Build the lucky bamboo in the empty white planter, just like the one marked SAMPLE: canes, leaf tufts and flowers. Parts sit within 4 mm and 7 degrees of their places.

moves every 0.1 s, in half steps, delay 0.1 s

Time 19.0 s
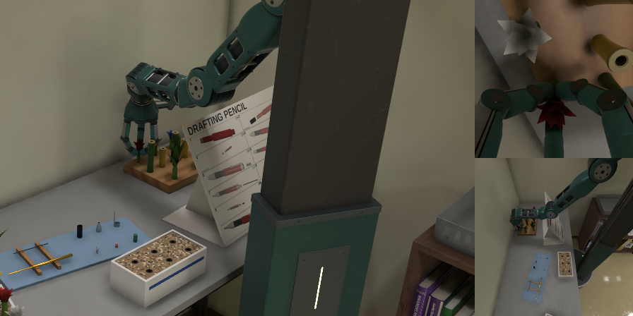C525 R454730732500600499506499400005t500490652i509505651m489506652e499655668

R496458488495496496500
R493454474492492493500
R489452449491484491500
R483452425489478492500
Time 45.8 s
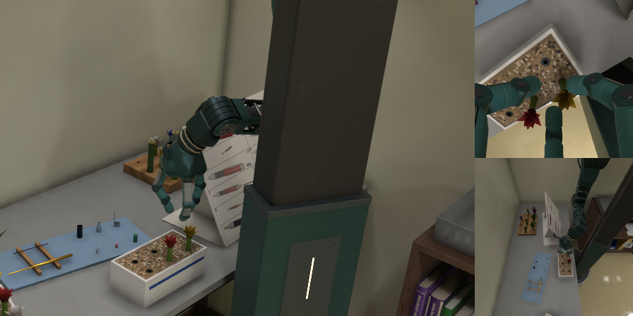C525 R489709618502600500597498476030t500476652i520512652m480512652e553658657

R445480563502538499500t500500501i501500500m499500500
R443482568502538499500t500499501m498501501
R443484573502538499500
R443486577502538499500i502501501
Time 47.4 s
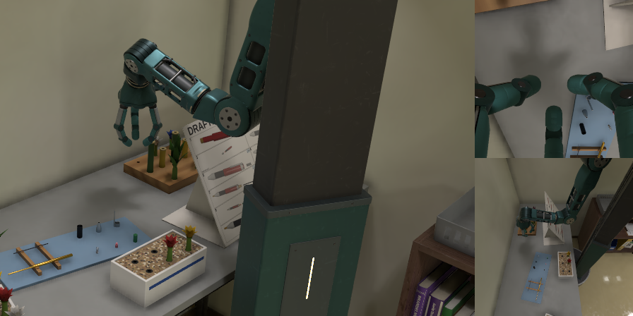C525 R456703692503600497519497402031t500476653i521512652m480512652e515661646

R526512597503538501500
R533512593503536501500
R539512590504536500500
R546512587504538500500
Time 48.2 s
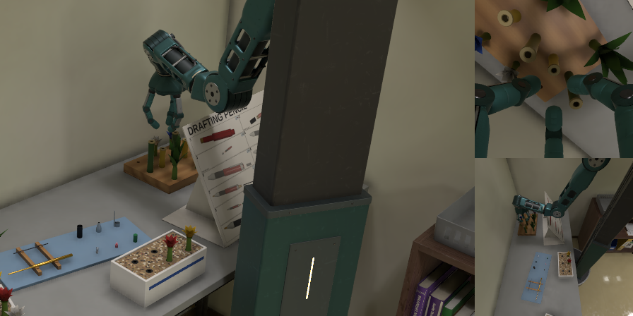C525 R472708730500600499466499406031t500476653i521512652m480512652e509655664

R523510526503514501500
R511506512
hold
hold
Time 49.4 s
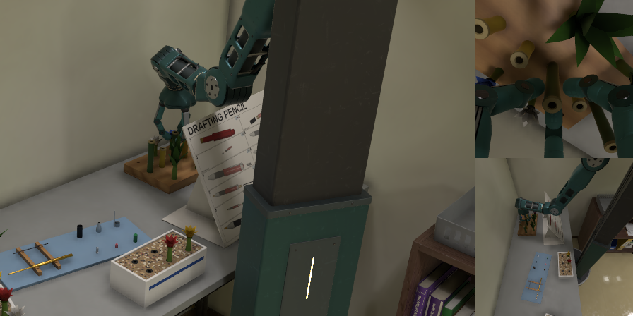C525 R478720737500600500455500410022t500480651i517510651m484509651e509654668

Rt500499501i501501501m499501501
Rt500501500i498499500m502499500
R500500500t500504499i495497498m505497498
Rt500507497i491495496m509495496
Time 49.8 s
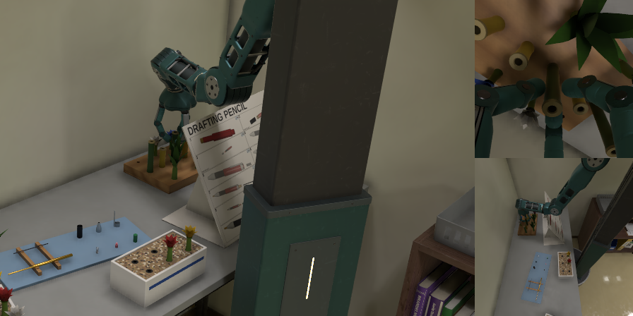C525 R478721737500600500455500410018t500482651i515509651m485509651e509654668

Rt500497502i502501502m497502502
Rt500499501i501501501m499501501
Rt500503499i497498499m503498499
Rt500508496i491495495m510494495
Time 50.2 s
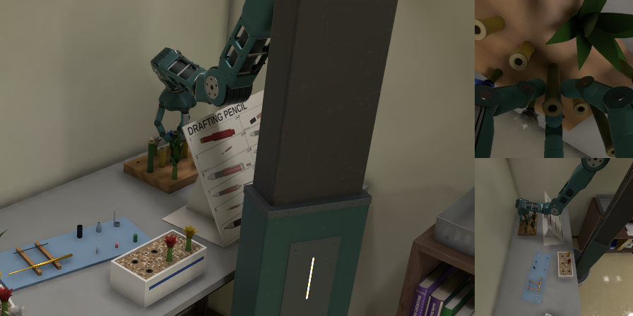C525 R478721737500600500455500410017t500482652i514508651m486508651e509654668

Rt500507497
hold
Ri493496497
hold
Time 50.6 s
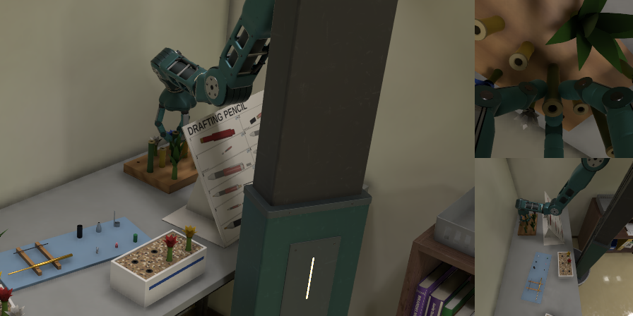C525 R478721737500600500455500410013t500484651i512507650m488507651e509654668

hold
R500492500m507496496
R500482500
R500472500
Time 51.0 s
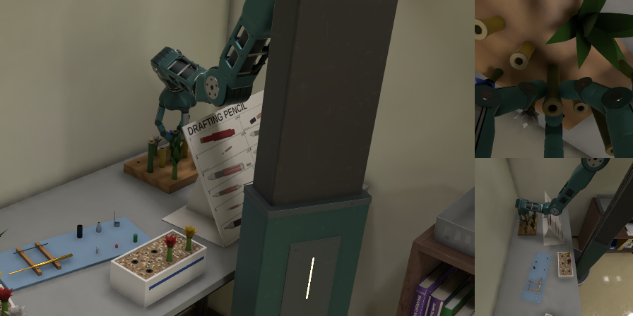C525 R478720737500600500456500410013t500484651i512507651m488507651e509654668

R497468499
R482468496
R464470492502498499500
R441468479503492501500
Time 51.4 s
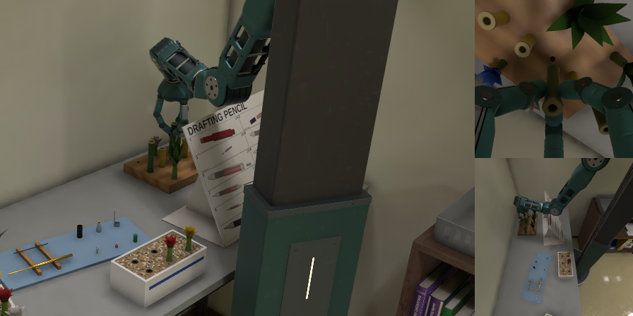C525 R475714736500600500456500410013t500484651i512507651m488507651e508654668

R426466462505486504500
R424464441505478506500
R431466421507472505500
R448470405507466505500
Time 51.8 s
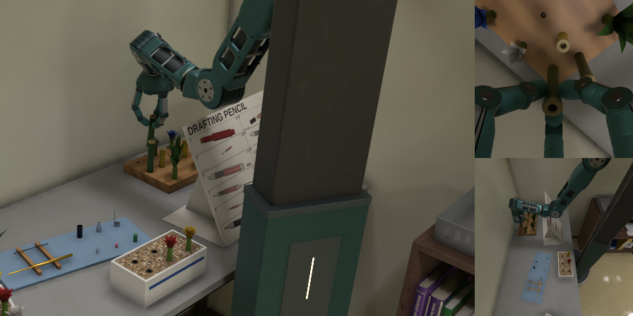C525 R460706727497600504467503406013t500484651i512507651m488507651e504654664

R464476397505462504500
R480480393505462504500
R490484390505462504500
R502488388502462504500
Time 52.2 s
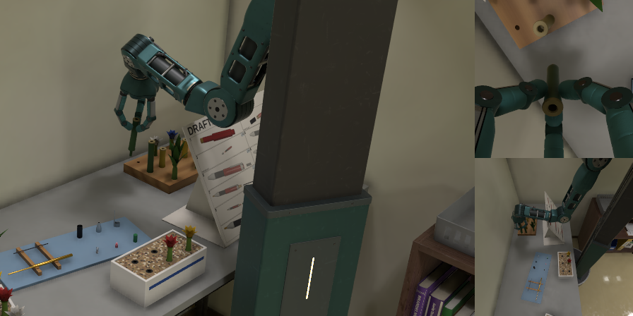C525 R453701705492599508493507401013t500484651i512507651m488507651e510659651

R508490387502462504500
R516492388501464502500
R518494389501464502500
R524496390498464501500
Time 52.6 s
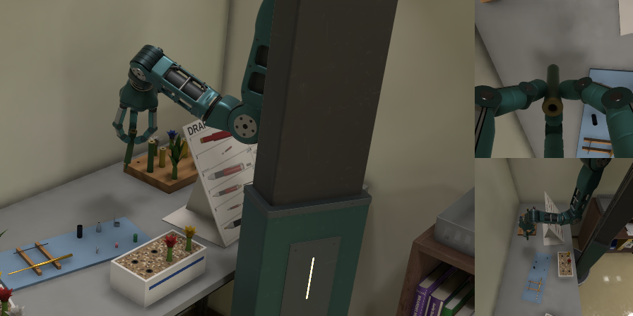C525 R454699685489599508517510402013t500484651i512507651m488507651e523662641

R526498391497466499500
R528498390497468499500
R529498392497468499500
R531500391496468497500
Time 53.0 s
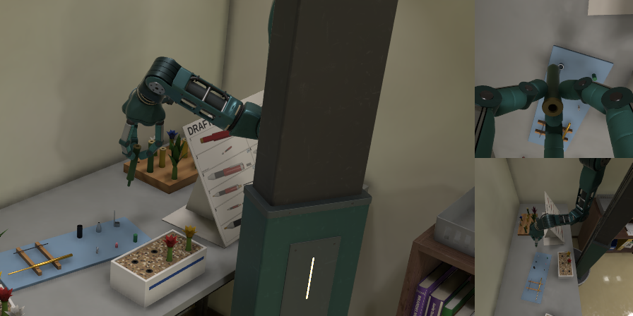C525 R459698661487599505540510409013t500484651i512507651m488507651e536663637

R534500392495468496500
R534502392496470493500
R534502392496470493500
R535504391496472493500
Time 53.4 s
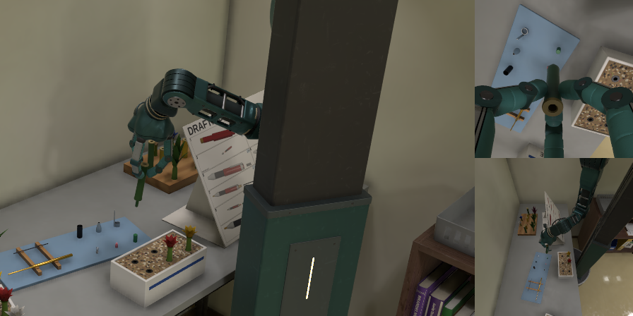C525 R467698636490599501562507422013t500484651i512507651m488507651e543662641

R536506393497474490500
R534506401499476489500i493495496m507495497
R529506413501478488500
R522508434502484490500
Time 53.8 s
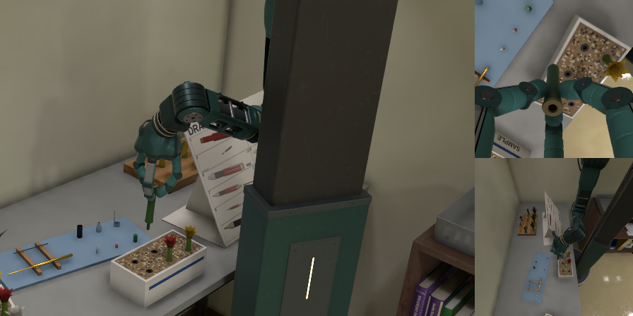C525 R474699614496600499576503435013t500484651i512507651m488507651e539662644

R513510457501492493500
R505508479500496496500
R501502493
hold
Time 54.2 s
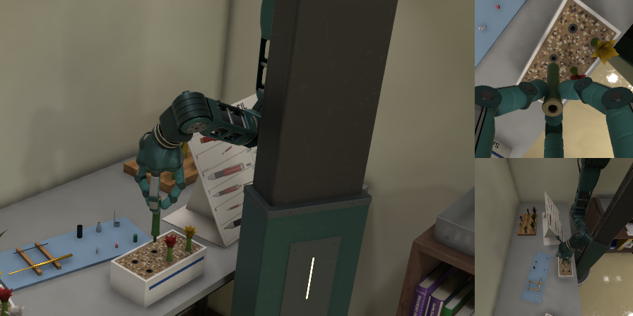C525 R477701606500600500580500441013t500484651i512507651m488507651e535663641

hold
R498510501
R500520500i493495496m507495496
R501526502i493495496m507495496
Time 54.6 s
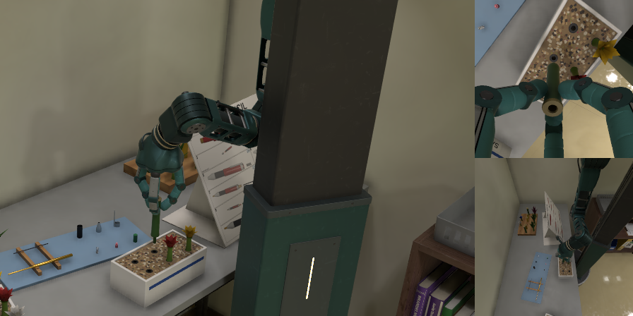C525 R477702606500600500580500440013t500484651i512507651m488507651e535663641

R501524502i493495496m507495496
R500518500i493495496m507495496
R500514500i493495496m507495496
R500512500i493495496m507495496
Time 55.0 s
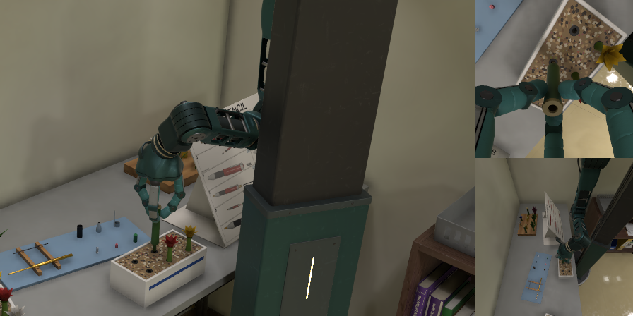C525 R477706607500600500580500440013t500484651i512507651m488507651e536663642

R500510500i493494496m507495496
R500506500i493494496m507495496
Ri494494496m507495496
Ri494494496m507495496
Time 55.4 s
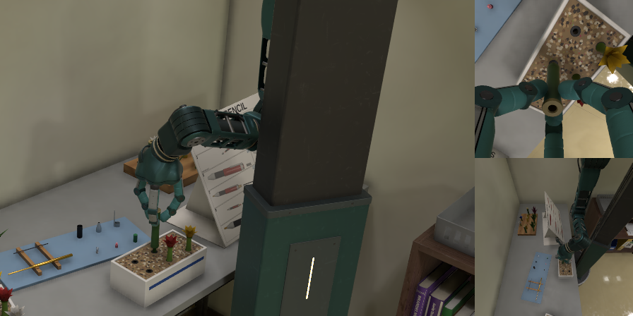C525 R477708607500600500580500440013t500484651i512507651m488507651e536663643

Ri494494496m507495496
Ri494494496m507495496
R500504500i494494496m507495496
R500510500i494494496m507494496
R500514500i494494496m507494495
R501514502i494494496m507494495
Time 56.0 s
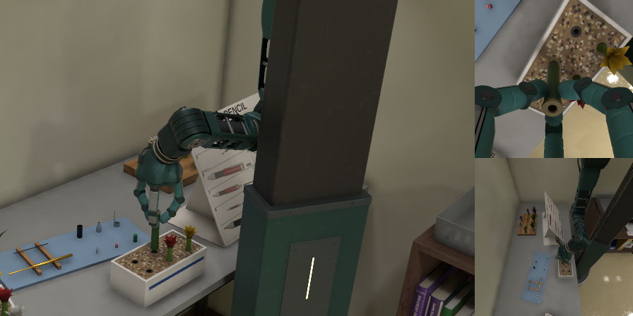C525 R477709607500600500580500441013t500484651i512507651m488507651e536663643

R500512500i494494496m507494496
R500510500t500504498i495496497m505496497
Rt500501499i498499499m502499499
Rt500499500i501500500m499500500
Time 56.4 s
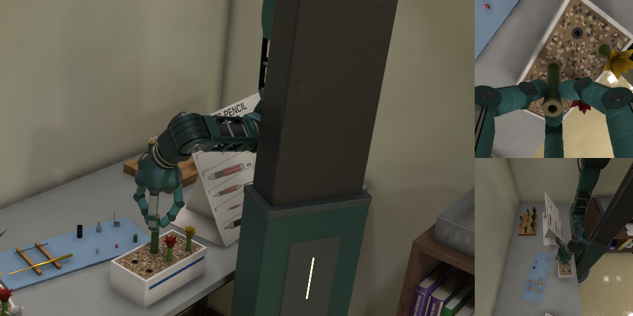C525 R477712607500600500580500440013t500484651i512507651m488507651e536662643

hold
hold
R500492500
R500484500t500496500i503502500m497502500
R500472500t500493501i507504501m493504501
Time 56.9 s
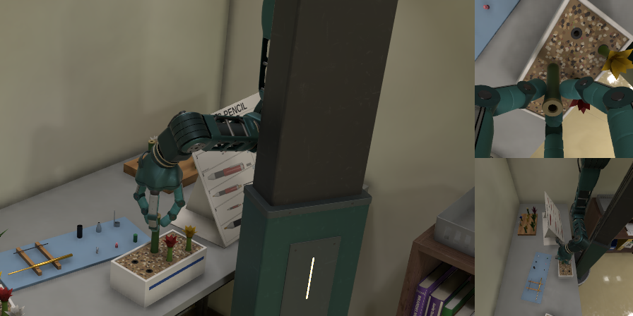C525 R477711607500600500580500440016t500482651i513508651m486508651e536662643

R499466503t500495501i505503501m495503501
R497470515500502500500t500493501i508505501m492504501
R492478531500504500500t500494501i507504501m493504501
R485486558500508500500t500495500
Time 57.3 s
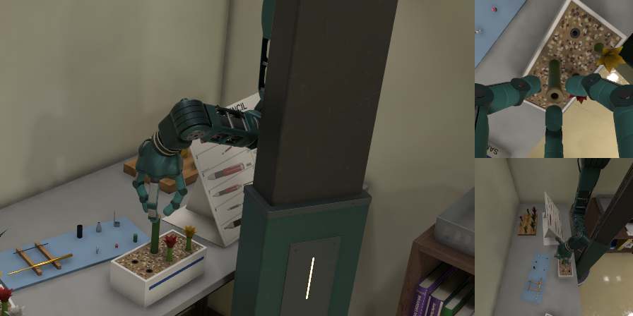C525 R476705608500600500580500440029t500476652i519511652m480511652e536663643

R481492580500510500500
R476498596502512499500
R474502604502514499500
R470504606501518497500
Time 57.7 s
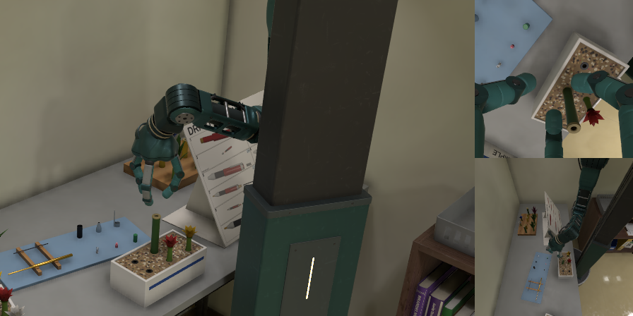C525 R472703626501600500575499434041t500471652i525514652m475515653e541662644

R470506606501518497500
R470506606501520497500
R468508607500522496500
R468508607500524496500
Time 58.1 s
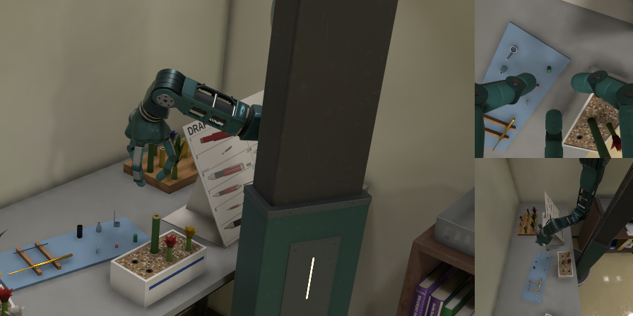C525 R467705648503600498565497424041t500471652i525514652m475515653e541662638

R468506607500524496500
R471506608499526494500
R474506609499528494500
R478506609499528494500
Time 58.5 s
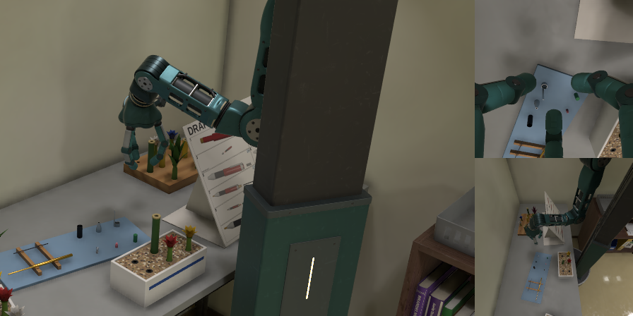C525 R461706671507600495550492414041t500471652i525514652m475515653e529663638

R484504610500526496500
R491506611501526497500
R497506610500524500500
R504508611501520502500
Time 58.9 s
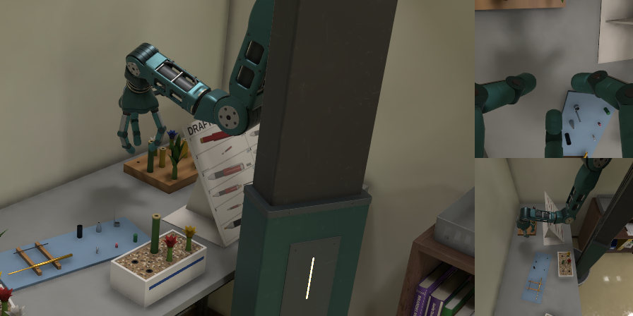C525 R459707694509599492532490406041t500471652i525514652m475515653e515661646

R508510609504516503500
R509512608506514503500
R512514609507512505500
R514518608505510506500
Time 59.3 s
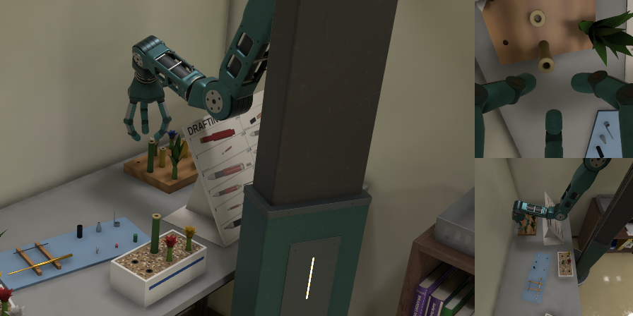C525 R460710717506600493521492403041t500471652i525514652m475515653e509658657

R514522603508508507500
R513526593508506507500
R511530578507504505500
R507528553506504503500
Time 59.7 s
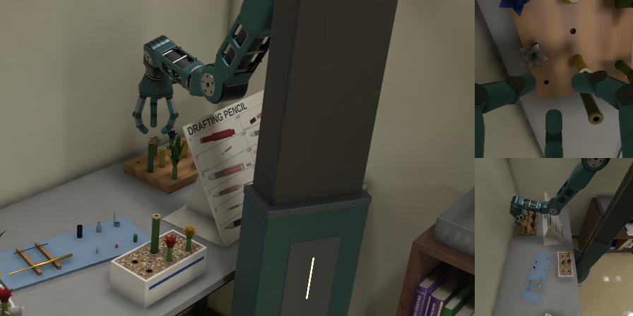C525 R464715738502600497516496401041t500471652i525514652m475515653e506653669

R504524529506502503500
R501514511
hold
R500500500
